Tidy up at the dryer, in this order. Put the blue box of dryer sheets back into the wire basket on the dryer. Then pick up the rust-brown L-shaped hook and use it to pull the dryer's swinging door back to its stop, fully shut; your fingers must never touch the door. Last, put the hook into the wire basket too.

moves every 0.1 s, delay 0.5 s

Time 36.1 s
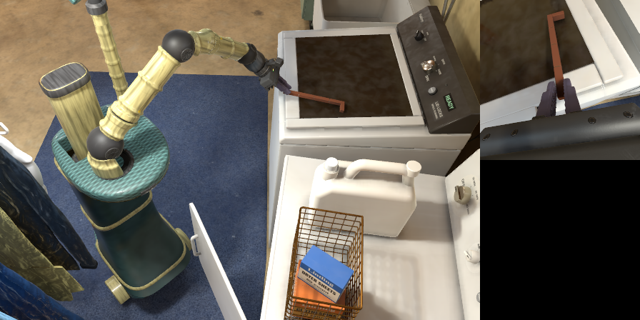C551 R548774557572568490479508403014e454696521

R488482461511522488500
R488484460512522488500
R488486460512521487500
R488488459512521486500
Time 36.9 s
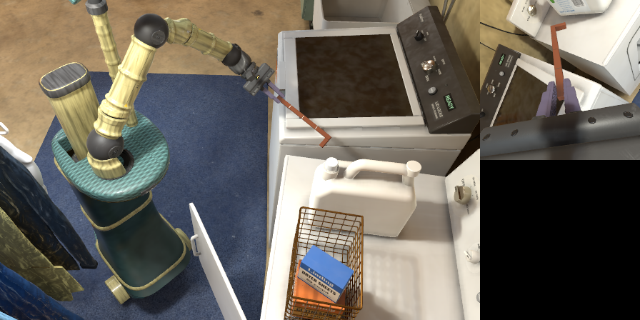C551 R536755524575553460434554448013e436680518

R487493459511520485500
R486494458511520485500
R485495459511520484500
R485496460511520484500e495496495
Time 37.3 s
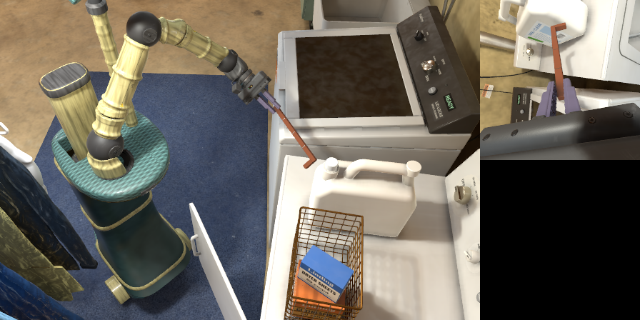C551 R531750506570547446436575482013e432676515

R484498459510520484500e496497495
R483499460510520484500
R481500459510520484500
R479501459510520484500
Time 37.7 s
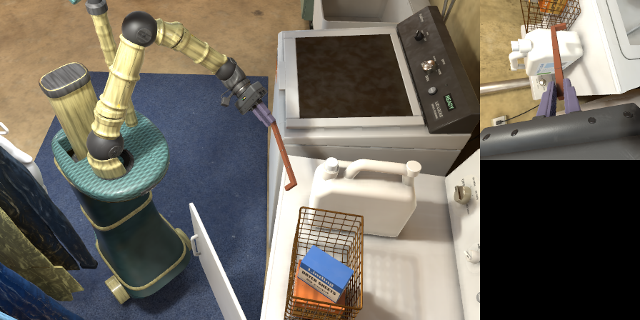C551 R525747487562542434455588514013e430674511

R479502460510520484500
R478503461510520483500
R476505461510520483500
R474506462509519483500
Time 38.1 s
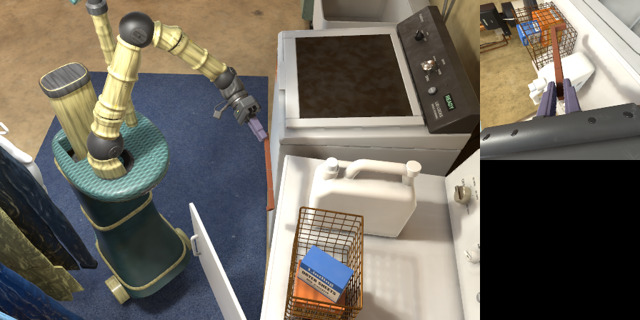C551 R518746469550541424485591540013e429672508

R473507462509519484500
R472508463509520484500
R470509463509520483500
R468510465509519483500
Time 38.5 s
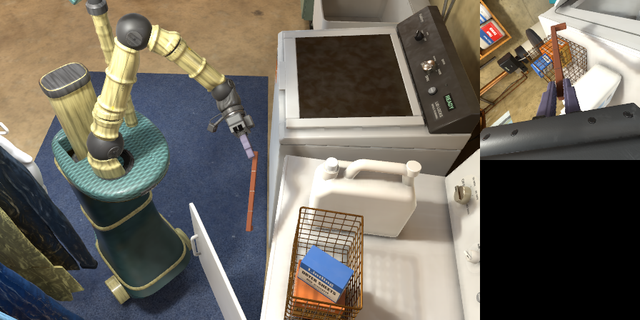C551 R508747452536544418522582554013e428670503

R466512466510519483500
R464513466510520483500e492494487
R463514468509519484500e491495487
R464516472508518485500
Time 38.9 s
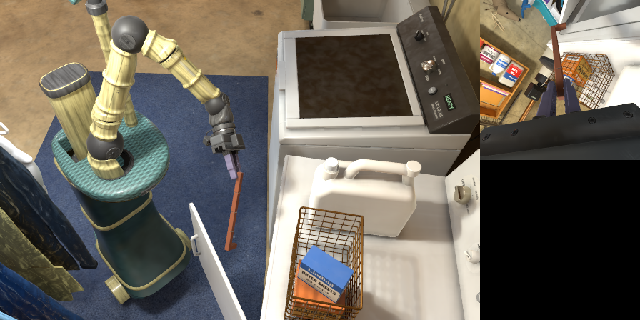C551 R496750435523550416557563553013e427668497

R471523479506514488500
R482531486504509491500
R494535495502505496500
R501535500
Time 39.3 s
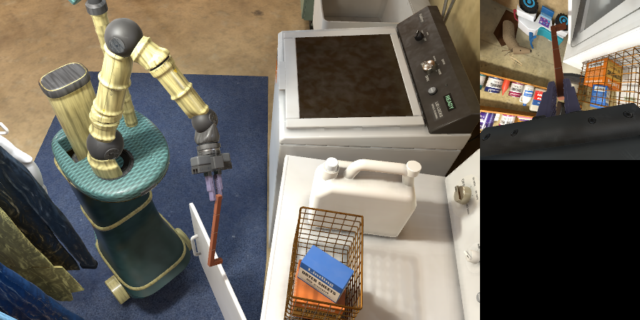C551 R481755419513558420584536540013e424666490

R502529501500501500500
R501520501
R499510501
hold
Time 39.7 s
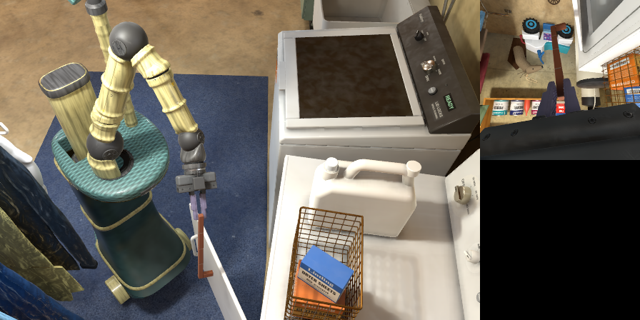C551 R470766411510563423595517526013e428667488

R499501500
hold
R499501501
R497501505502500501500
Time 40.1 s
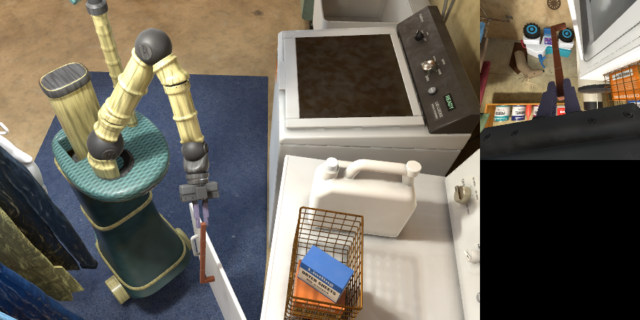C551 R471777412509564423595517525013e442675492

R496501510506500502500
R494501515510500503500
R493501518512501504500
R492501519513501504500
R493501519512500504500
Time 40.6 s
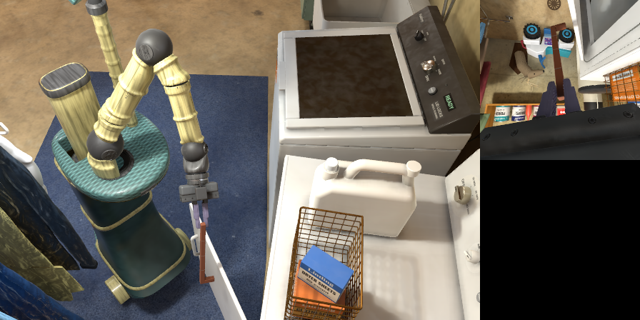C551 R471777412509564423595517525013e442675492

R496501517510500503500
R500501514508501502500
R505501510
R509500507501501501500
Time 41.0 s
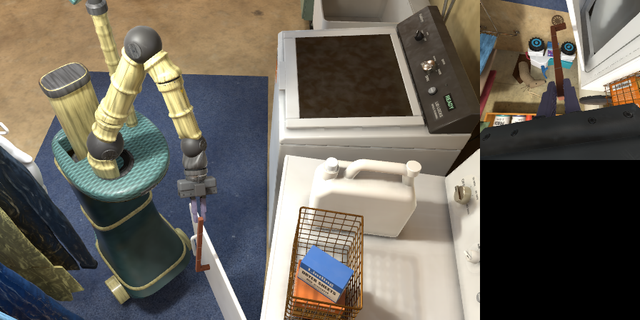C551 R469778418505574433595518527013e435670488

R512501507
R515501507500501500500
R519501508501502498500
R523501508501503498500
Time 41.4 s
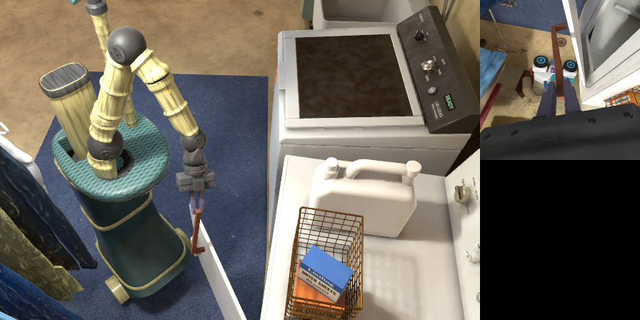C551 R467778426500585447594518529013e427666481

R528501508500504499500
R531501508500504499500
R534500508500505498500
R536500508500505498500
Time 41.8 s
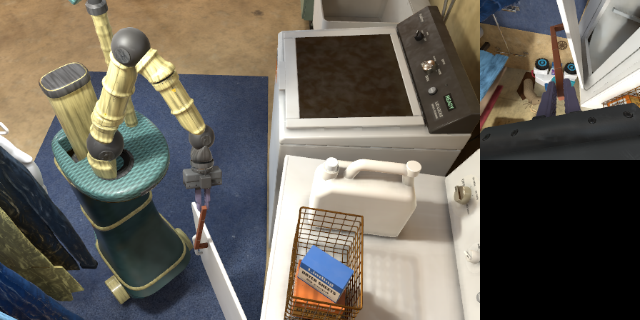C551 R472778428498585447594520528013e430667482

R537501507499504498500
R537501504499505498500
R536501502500505499500
R536501501500505499500
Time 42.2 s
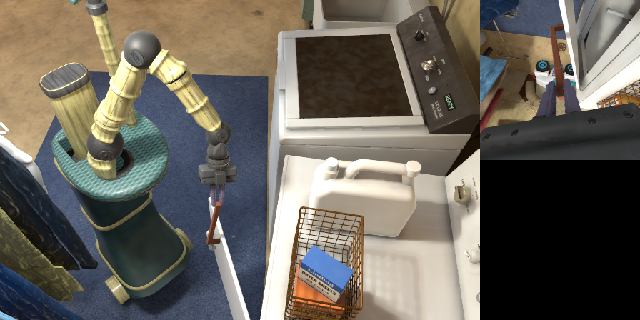C551 R483778432495585448596519522013e438671484

R534501500500504499500
R531501499499504498500
R525500498499503498500
R520500498500502499500
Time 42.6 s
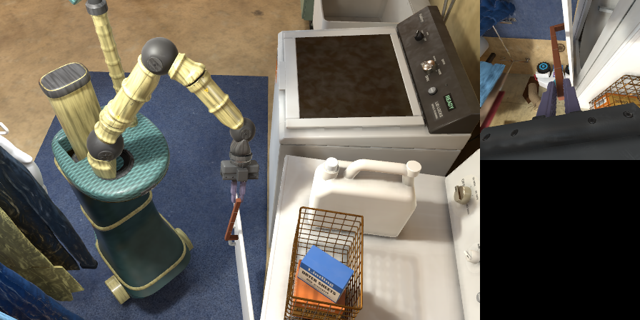C551 R499778435491585449597518514013e448678485

R515501498500502500500
R512501498
R511500498500501500500
R509500499500501500500
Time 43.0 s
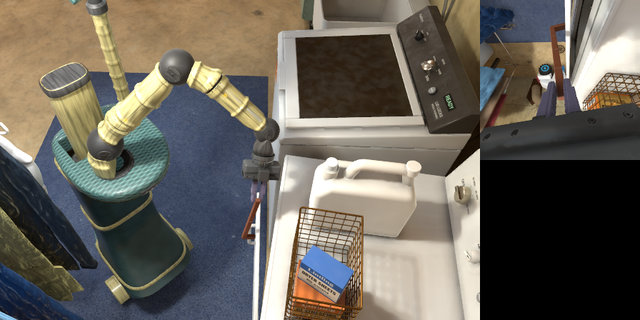C551 R514778435488586450598518507013e459686484

R505501499
hold
hold
hold
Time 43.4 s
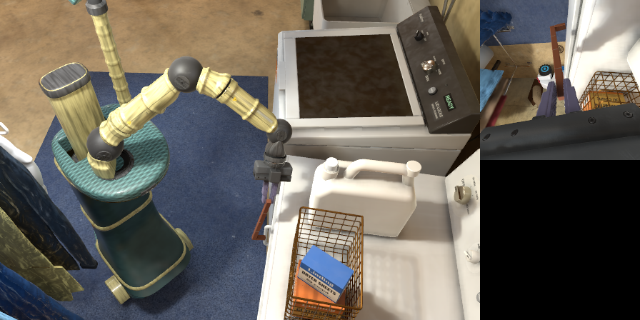C551 R522778434487585450598518504013e464691483

R494489500
R488477501500498500500
R487466500502493499500
R489460498504488499500
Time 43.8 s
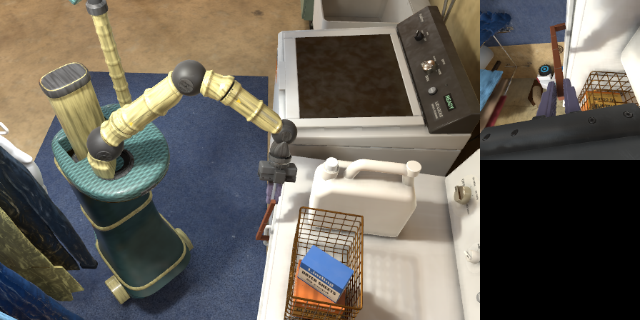C551 R525778434486586450598518503013e465693482

R492456495504485498500
R493455493504483497500
R495454493504482497500
R497454492503483497500
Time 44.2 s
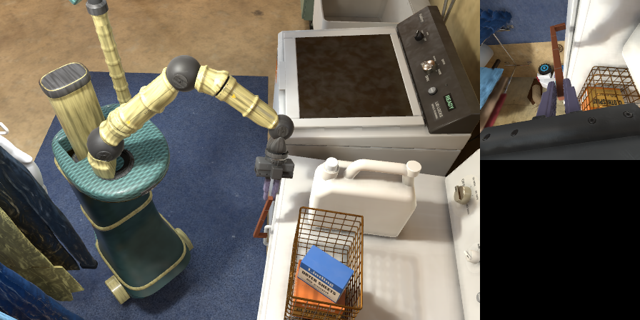C551 R521771434488586450598517506013e462689482

R498454490502483496500
R499455489502483496500
R500455488502483496500
R503455487501482496500
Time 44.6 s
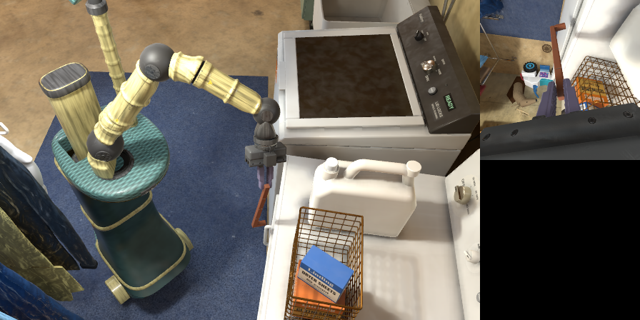C551 R518752432502589455594513530013e447676478

R504456486500482495500
R504457486500483495500
R506459485499483495500
R508461483498483494500
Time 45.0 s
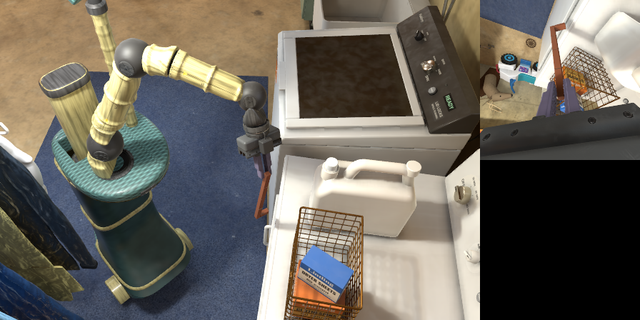C551 R517732427518591462584506554013e433669473

R509463482498483493500
R510466481498483494500
R513471479497484494500
R517478477497484493500
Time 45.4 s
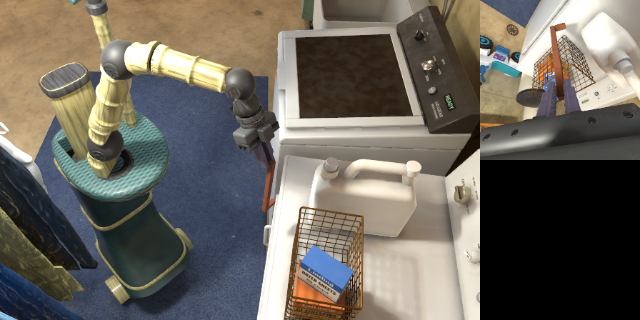C551 R519712421533589470566500575013e427666468

R520487474497484493500
R521496472496486493500
R519504476497490494500
R513506484498494496500
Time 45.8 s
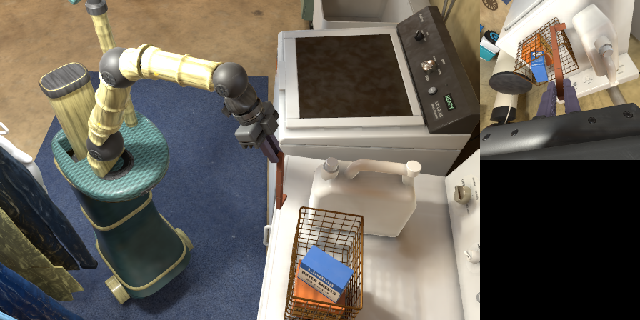C551 R523696413548585478545498590013e427667462

R506504493
hold
hold
hold
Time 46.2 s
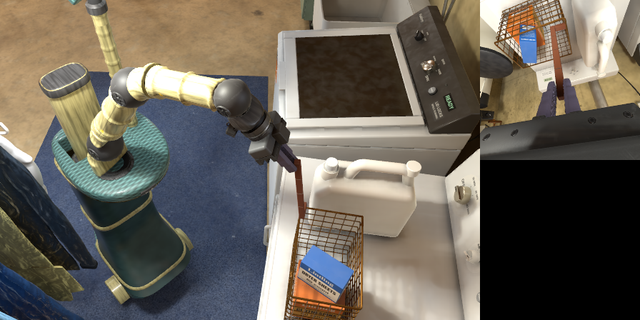C551 R532691402560579487523499597013e434673450

R499500500
hold
R502508500500500501500
R506520499501500504500
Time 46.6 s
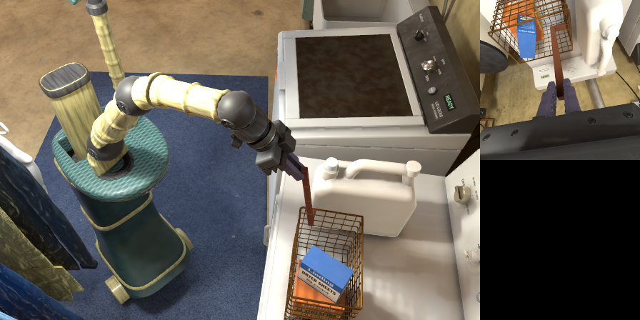C551 R535693399562577488520500598013e437676446

R510532498501500506500
R513539497501499507500
R511543498501499507500
R508546499501500506500
R505548500501500505500
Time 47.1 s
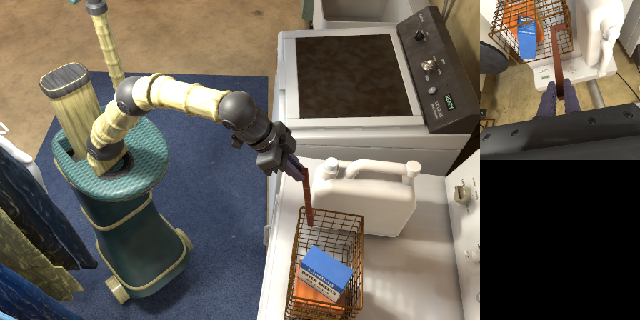C551 R536695399561578488520500598013e437676446

R503549500501500504500
R501549500501500503500
R500547501
R499539501
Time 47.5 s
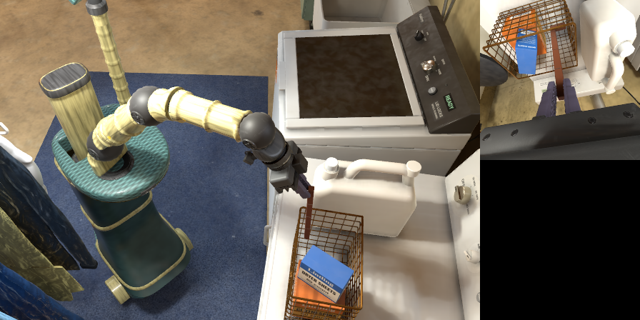C551 R541712397552585490519500598013e445682443

R498531501
R498521500
R499512500
R499506500
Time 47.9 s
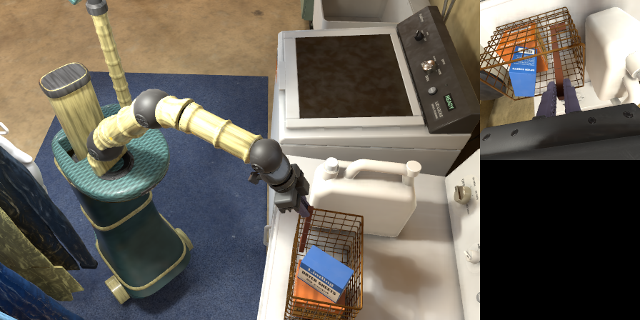C551 R542734397548587491519500598013e447684443

R499503501
R499502500500500501526
hold
R500502500500500500500
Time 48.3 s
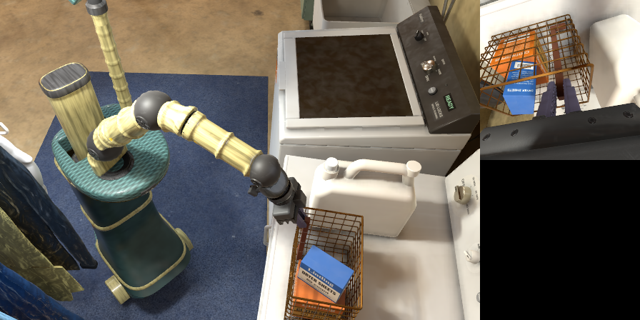C551 R542746397547588491519500598013e447685442

hold
hold
hold
R493488502500500500508
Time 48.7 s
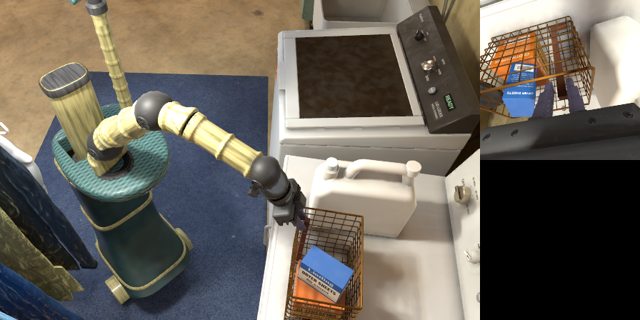C551 R542747397547588491519500598032e447685442

R486474503500500500530
R481463504
R480458504500500500529
R481456504
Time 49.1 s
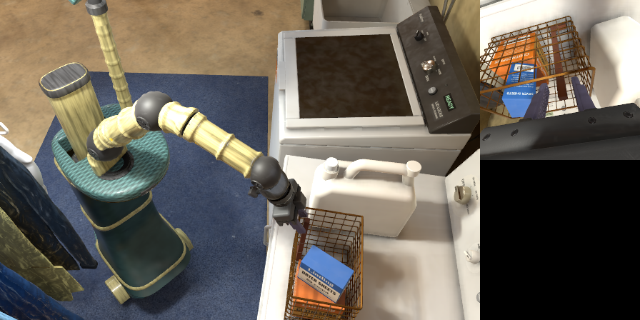C551 R542747397547588491519500598039e448685442

R482456504500500500520
R486465503
R491478501
R496491500
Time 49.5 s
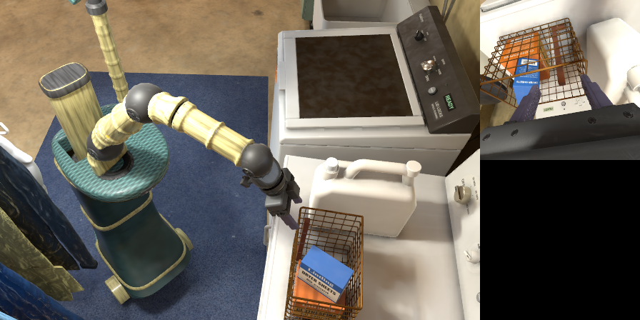C551 R536734399547588491519500598080e443680444

R499498500
hold
hold
hold
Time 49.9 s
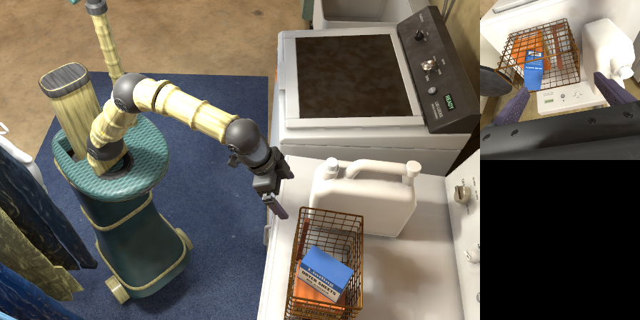C551 R529717400547588491519500598110e436675447

hold
hold
hold
hold
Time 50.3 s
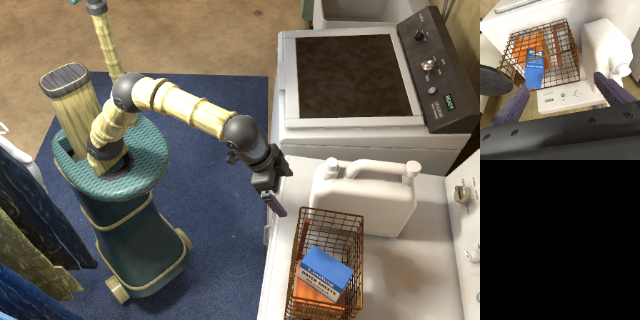C551 R529716400547588491519500598110e435675447

hold
hold
hold
hold
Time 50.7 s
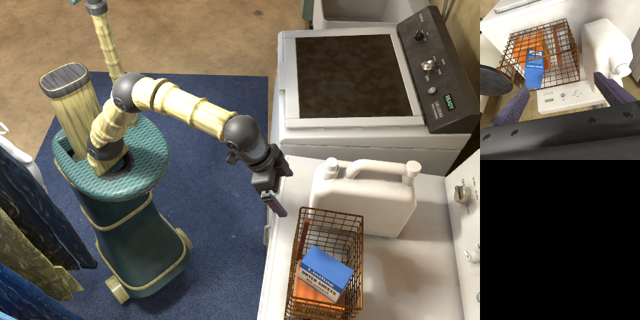C551 R529716400547588491519500598110e435675447

hold
hold
hold
hold
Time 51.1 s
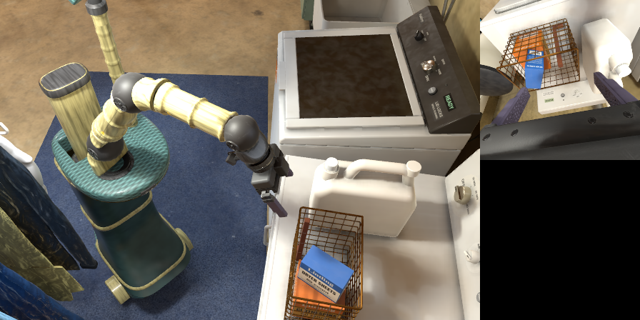C551 R529716400547588491519500598110e435675447

done
